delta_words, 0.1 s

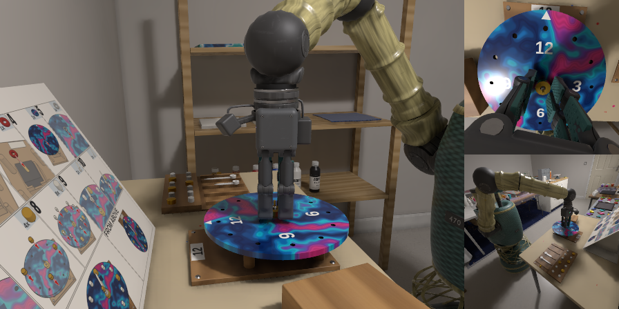R 62 203 492, 0 100 1, 9 -1 100, 29. Camera 284, -1 25 97, 100 2 0

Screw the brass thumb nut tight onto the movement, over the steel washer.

R right 0 ccw 27
